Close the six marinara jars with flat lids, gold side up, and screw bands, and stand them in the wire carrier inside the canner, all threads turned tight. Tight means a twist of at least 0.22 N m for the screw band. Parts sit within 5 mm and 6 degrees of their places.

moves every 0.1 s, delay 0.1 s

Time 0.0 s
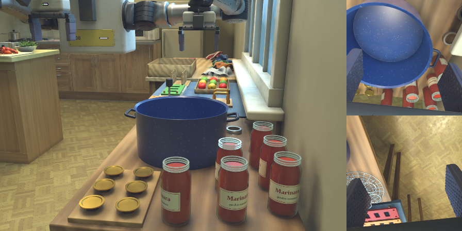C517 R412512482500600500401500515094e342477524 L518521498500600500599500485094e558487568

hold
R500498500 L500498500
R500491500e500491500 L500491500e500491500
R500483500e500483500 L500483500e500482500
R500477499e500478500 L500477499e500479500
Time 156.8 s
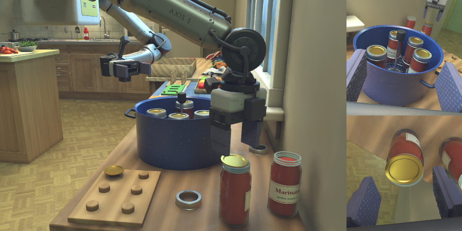C517 R527560387500600500583500557066e457476403 L469539514567500426426500433086e480526618

R498515501
R499511501500500499500
R500508500
R500505500
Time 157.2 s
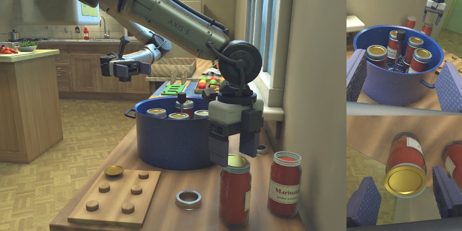C517 R527565387501600500582500557066e457478404 L469539514567500426426500433086e480526618

hold
hold
R500500500500500500480
hold
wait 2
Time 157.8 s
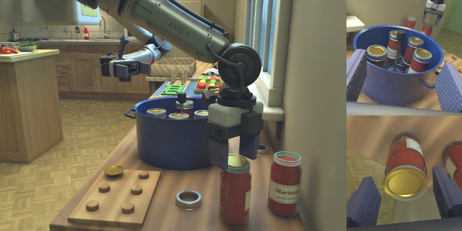C517 R527565388501600500582500557065e457479404 L469539514567500426426500433086e480526618

hold
hold
hold
R500497500
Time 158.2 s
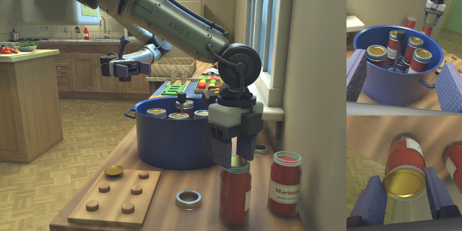C517 R527565388501600500582500557050e457479404 L469539514567500426426500433086e480526618

R501494499499500500495
R502491498496500498500
R502491497494500496500
R502492497494500495500
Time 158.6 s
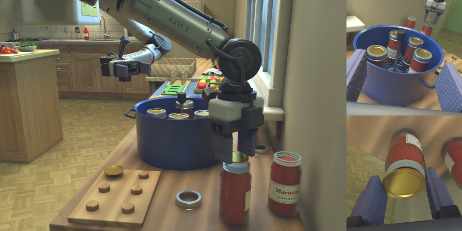C517 R528562387504600494583500556049e455476403 L469539514567500426426500433086e480526618

R502495498495500496500
Re498495499
R501499500
hold
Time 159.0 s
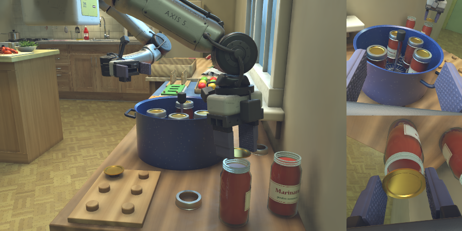C517 R528560387507599490583500556049e454475402 L469539514567500426426500433086e480526618

hold
R500505500500500499500
R499509500
R499510500
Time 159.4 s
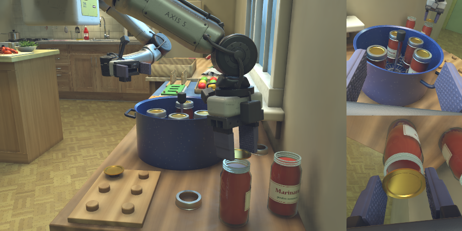C517 R528562386508599490583499556049e454475402 L469539514567500426426500433086e480526618

R500508500
R500505500501500499500
R500503500501500499515
R500502500500500500500
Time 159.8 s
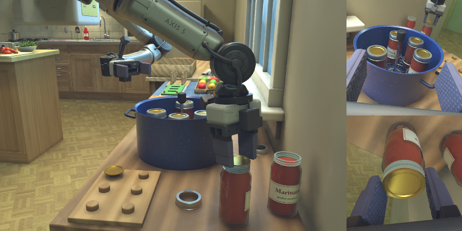C517 R528565386509599491583498556049e455477403 L469539514567500426426500433086e480526618

R500501500
hold
hold
hold
